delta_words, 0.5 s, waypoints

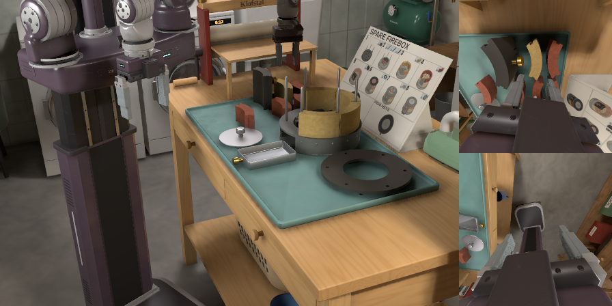R -210 488 1234, 0 100 0, -72 0 -69, 94. L 173 628 1951, -1 100 -1, 99 1 14, 46. Base. Camera 792, -2 45 90, 100 4 0

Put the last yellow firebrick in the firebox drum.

R near 1 L left 1 down 6 away 1 tipaway 1 ccw 1 B500500500
